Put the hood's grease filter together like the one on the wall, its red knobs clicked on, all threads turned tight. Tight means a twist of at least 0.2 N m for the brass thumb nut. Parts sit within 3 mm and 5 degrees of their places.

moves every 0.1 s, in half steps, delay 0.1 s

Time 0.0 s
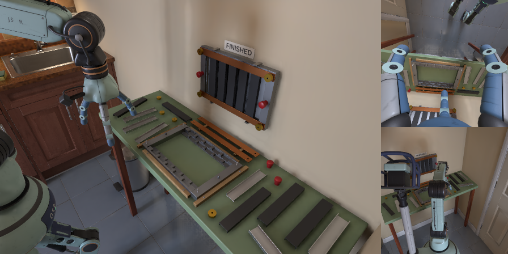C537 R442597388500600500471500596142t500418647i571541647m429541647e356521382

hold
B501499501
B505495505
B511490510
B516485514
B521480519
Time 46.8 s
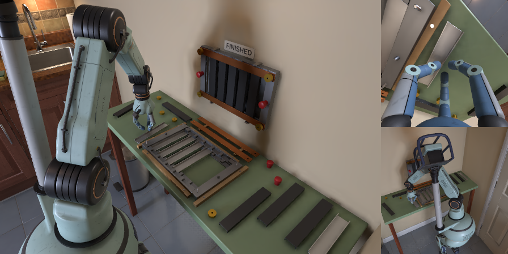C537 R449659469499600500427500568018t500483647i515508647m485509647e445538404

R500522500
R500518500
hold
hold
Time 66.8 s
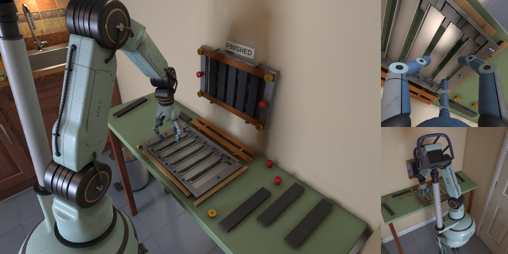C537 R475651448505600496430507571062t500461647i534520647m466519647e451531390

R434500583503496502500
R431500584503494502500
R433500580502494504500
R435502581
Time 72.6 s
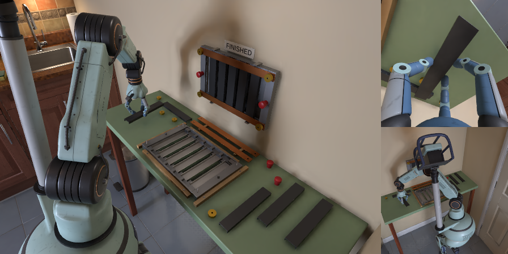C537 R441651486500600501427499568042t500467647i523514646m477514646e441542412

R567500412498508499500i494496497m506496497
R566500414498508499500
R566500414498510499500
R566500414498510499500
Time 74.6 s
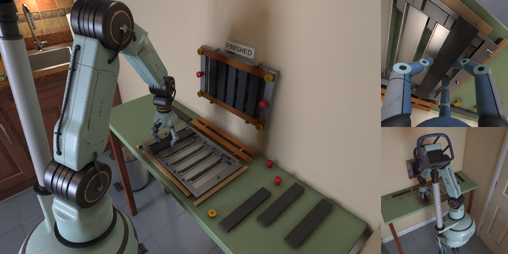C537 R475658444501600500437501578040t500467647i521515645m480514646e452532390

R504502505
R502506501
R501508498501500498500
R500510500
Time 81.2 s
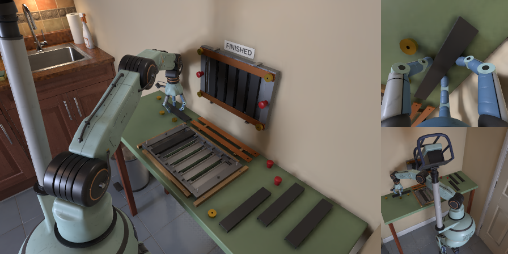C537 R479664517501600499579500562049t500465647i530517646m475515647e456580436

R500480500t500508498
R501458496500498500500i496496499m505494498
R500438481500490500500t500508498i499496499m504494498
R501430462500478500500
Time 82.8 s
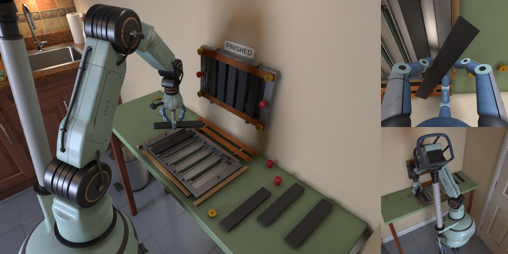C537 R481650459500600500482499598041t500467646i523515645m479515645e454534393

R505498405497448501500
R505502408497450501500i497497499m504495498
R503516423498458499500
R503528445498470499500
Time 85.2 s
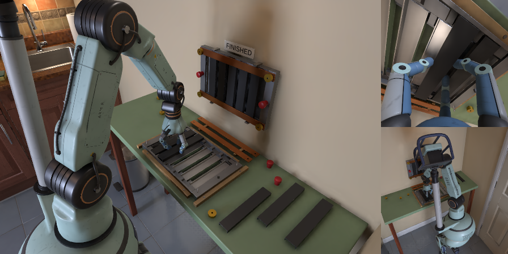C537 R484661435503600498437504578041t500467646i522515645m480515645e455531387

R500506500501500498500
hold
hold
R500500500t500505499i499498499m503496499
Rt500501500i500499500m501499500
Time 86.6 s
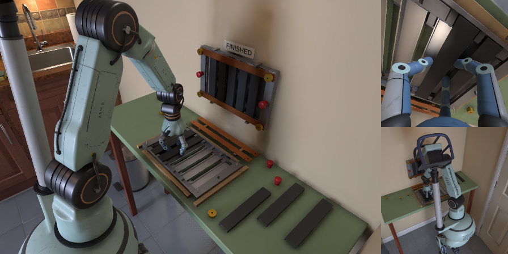C537 R484661435504600499437504578046t500465647i525516645m477516645e455531388

R520452473i502501500m496501500
R540458447i503500501m495501501
R553476430t500499500m495501501
R562492421499500502500i503500501
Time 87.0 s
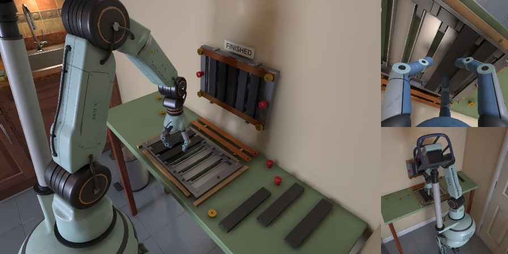C537 R488652429504600499437503578050t500466647i527518646m474517646e452528379

R565500416499500502500
R565502416m499500500
R565502416500500500500m499500500
R565500416
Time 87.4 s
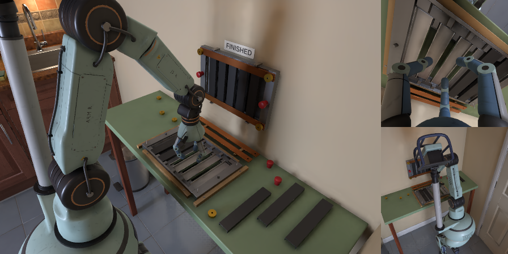C537 R502651411503600499437502578053t500465647i530517646m471518646e453526374

R566500417500500500500
R564502417
R565502416499502502500
R564502417
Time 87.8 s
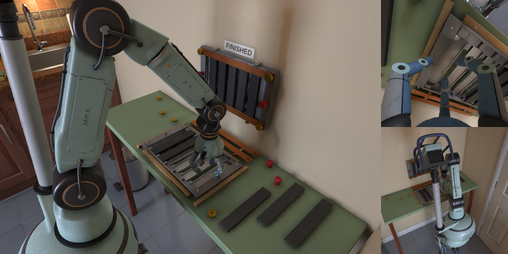C537 R516651393502600501437501578054t500465647i530517646m470518646e458527370

R566500417
R563500419
R554502428500500500500
R548502438
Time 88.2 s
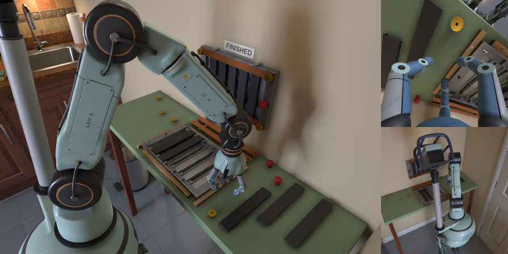C537 R531651373501600501438500578054t500465647i530517646m470518646e468530366

R533502457
R519500474
R509498489
R502500497
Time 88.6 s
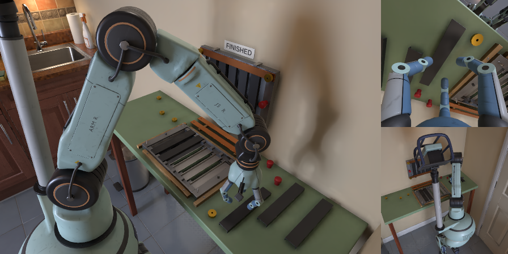C537 R538651364500600501438499578054t500465647i530517646m470518646e472532364

hold
R500500500499500502500
hold
hold
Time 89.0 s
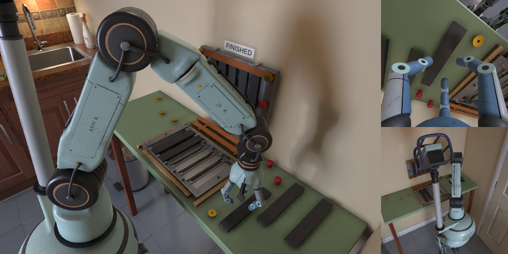C537 R538651364500600500438500578054t500465647i530517646m470518646e472532364

R499516502t500496500i504502500m496502500
R499532502
R502536501
R500536500
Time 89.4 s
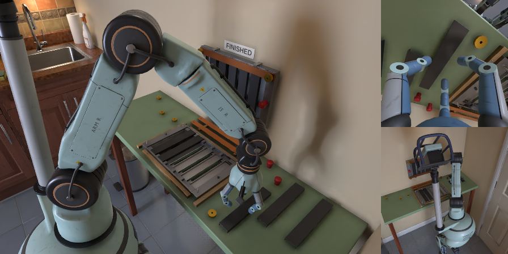C537 R538656364500600500438500578060t500461647i533519646m467519646e474533364

R500534500
R500530500
R500524500
R500518500
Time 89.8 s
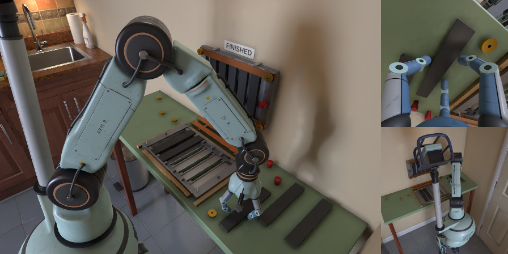C537 R538663364500600500438499578062t500461647i534519646m466520646e479537365

R500510500
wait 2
Rt500505500i496498500m504498500
hold
Rt500505500
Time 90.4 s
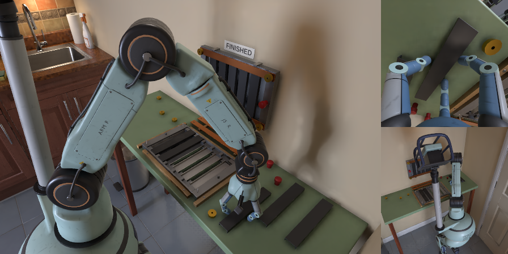C537 R538664364500600500438500578061t500461647i534519646m467520646e480537365

Rt500505500i496498500m504497500
Rt500505500i496498500
R499502502500500500500t500505500i496498500m504497500
Rt500501500i496497500m504497500
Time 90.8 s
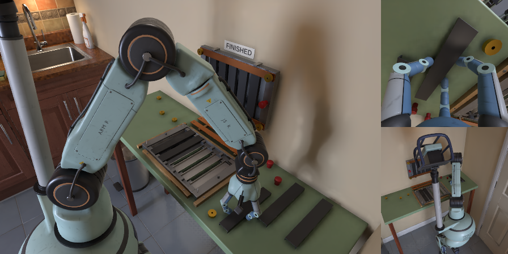C537 R538664364500600500438500578051t500467647i529517646m471517646e480537365

Ri501500500m504497500
Rm504497500
Rm504497500
Rt500503499i498498499m502498499
Rt500507498i493495498m506496498
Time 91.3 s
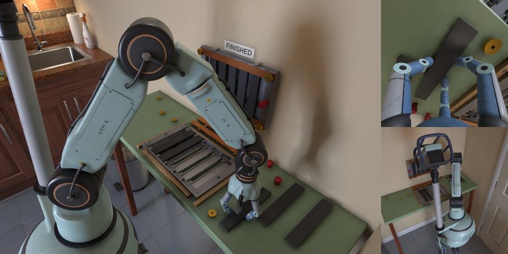C537 R538664364500600500438500578049t500466647i528517646m474516647e480537365

Rt500509497i490494497m509495496
Ri492495498
R500492500i495496499m506494498
R500472500i498495499m503494499
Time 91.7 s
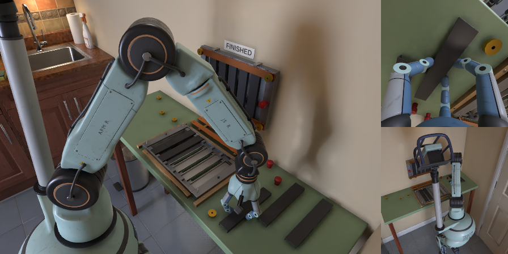C537 R538665364500600500438500578042t500467647i523515645m478515645e480537365

R494448506m502493499
R486430517
R469440537
R451468561
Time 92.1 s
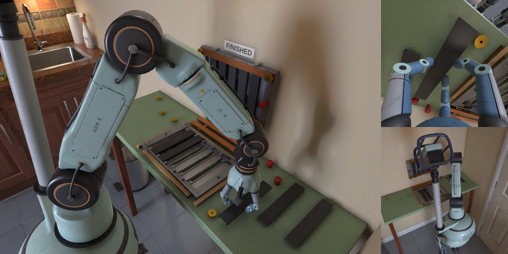C537 R536653367500600500438500578042t500467647i523515645m478514646e469531365

R440492573
R437500578i499494499m501493498
R435500577
R435500577
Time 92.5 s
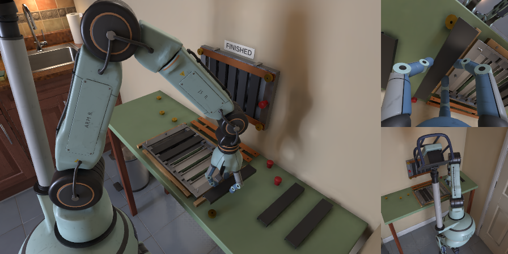C537 R523651383500600500438501578042t500467647i523515645m478514646e460528369

R435500577
R434500579i500495499
R435500577
R437500578
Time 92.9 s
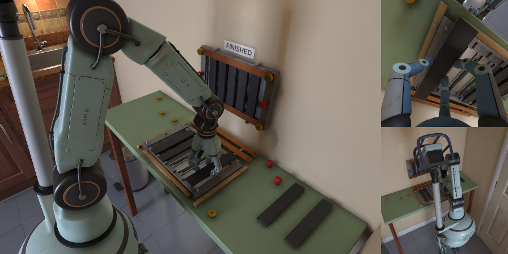C537 R508651400501600499438501578042t500467647i523514645m478514645e454526371

R434500579i501494499m501494499
R435500577
R446508568
R459526552
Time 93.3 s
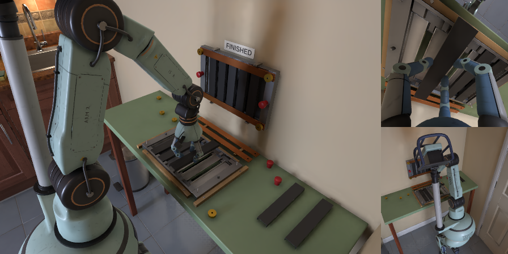C537 R496651415501600499438501578042t500466647i523514645m478514645e451526373

R474534533i495497498m505496498
R488530514
R499520502
hold
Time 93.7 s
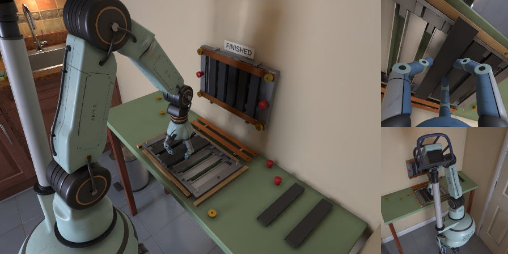C537 R490657423500600500438500578041t500467647i522515645m478514645e454528379

hold
hold
R500500500i498495499
hold
hold
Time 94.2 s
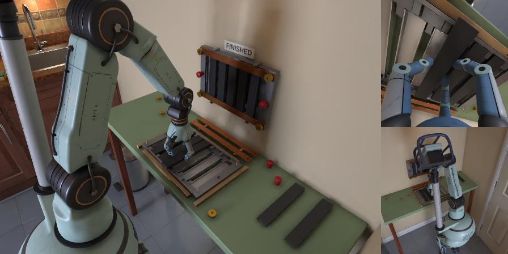C537 R490658423500600500438500578041t500467647i522515645m479515645e454528380

hold
R502500504i496496499
R507500507498498499500
R509500508497498498500
R509502508
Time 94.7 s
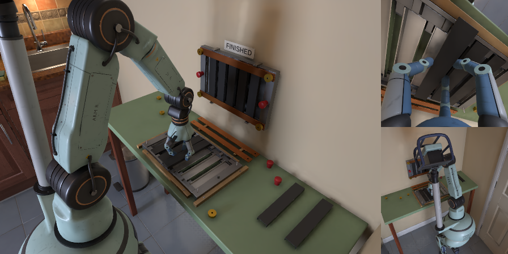C537 R491658424501600499437501578041t500467647i522515645m479515645e455529381

R506502506
R502502504
R502502501
R502506501
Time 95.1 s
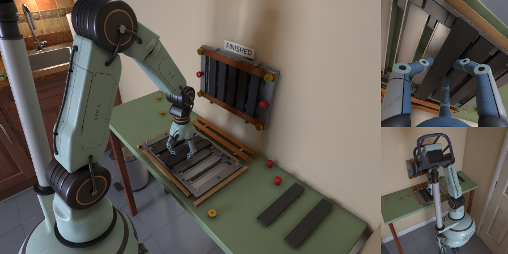C537 R492658425501600499437502578041t500467647i521515645m479515645e456529382

R502510501
R500510500499500497500
R500510500
R500510500502498497500
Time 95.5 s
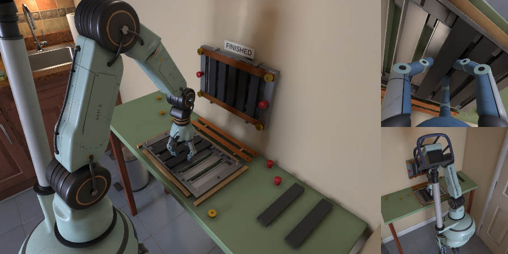C537 R492660425502600498437503578041t500467647i521515645m479515645e457530383

R498510499
hold
hold
R500500500t500507499i499496499m503496499
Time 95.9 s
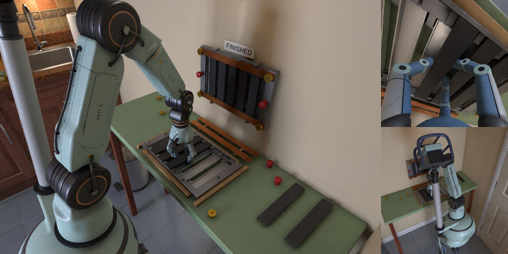C537 R492662425503600499436502577040t500467647i521515645m479515645e457530383

Rt500503499i499498499m501498499
Rt500499500i501500500m499500500
Rt500497500i502501500m497501500
Rt500497500i503502500m497502500
hold
Rt500500499
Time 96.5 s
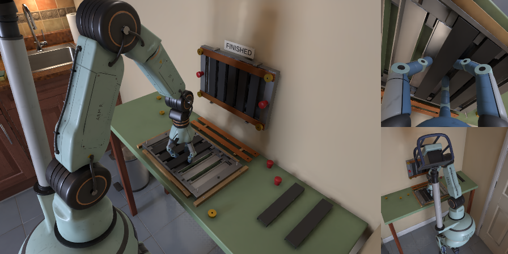C537 R492662425503600499436502577045t500464646i523516645m477516645e457530383

Rt500502500i503502501m498501501
Rt500502500i503502501m498502501
Ri504502501m497502501
R500500500
R500482500i504502501
R503462499
R523454484i503501501m497501500
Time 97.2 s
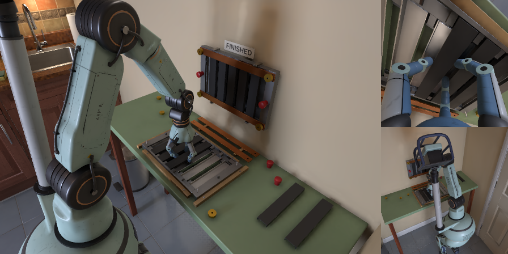C537 R492659425503600499436502577049t500465647i526518646m475517646e455529381

R551456462m497501500
R575470448501502503500i503500501m497500501
R586490439m497500501
R590500435
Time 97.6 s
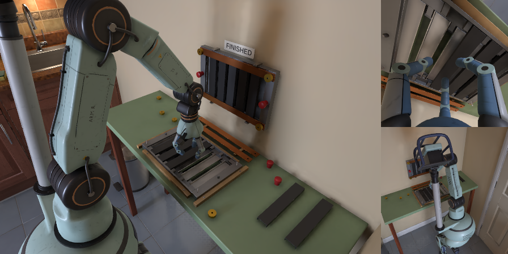C537 R504651416502600500437501578052t500465647i529518647m472518646e457528376

R589500437
R590500435i501500500
R589502434
R592500433
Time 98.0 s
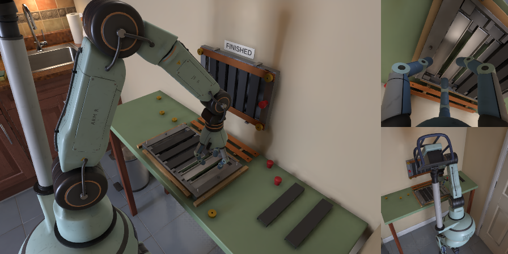C537 R521651404501600500437501578053t500465647i529518647m470518647e463530375

R592500433
R590502435500500500500
R588502436
R590500435
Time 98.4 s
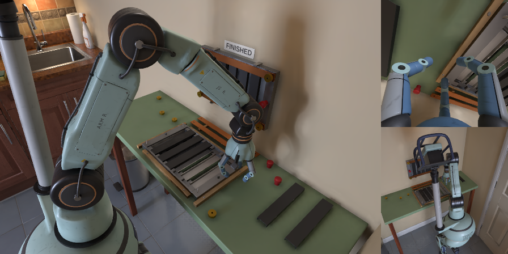C537 R541651389501600500437500578054t500465647i530518647m470518647e474535372

R587500437498500499500
R582500441
R573500447498502499500
R554500461
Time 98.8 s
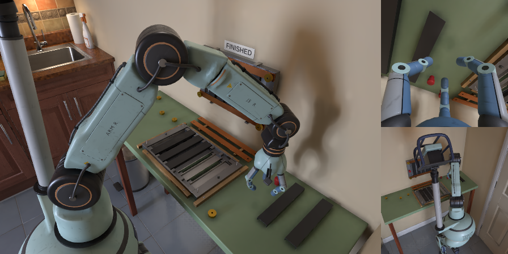C537 R560651375500600500437500578054t500465647i530518647m470518647e486542368

R535500475500500500500
R517500489
R505502496
hold
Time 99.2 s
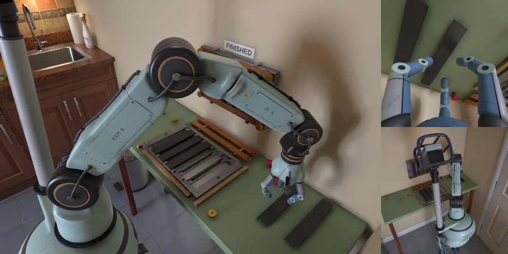C537 R568651369500600500437500578054t500465647i530518647m470518647e492547365

hold
hold
R498514499t500496500i504502500m496502500
R498530499
R498536499
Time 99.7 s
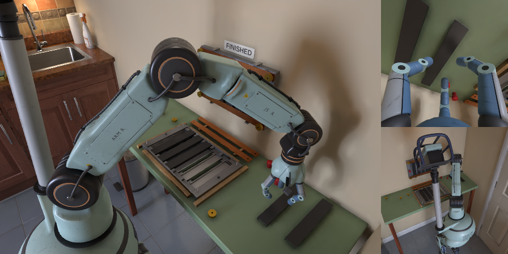C537 R568653368500600500437500578057t500463647i532519647m469518647e493548365

R498538499
R499536502
R500530500
R500524500
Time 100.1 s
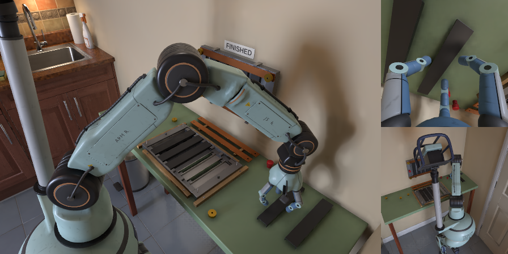C537 R568661369500600500437500578062t500461647i534520647m466520647e496551366

R500518500
R500510500
hold
hold
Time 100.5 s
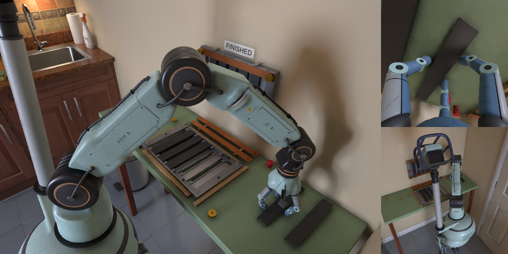C537 R568664368500600500437500578062t500461647i534520647m466520647e497552366

Rt500505500i496497500m504497500
hold
Rt500505500i496497500m505497500
Rt500505500i496497500m505498500
Rt500505500i496498500m505497500
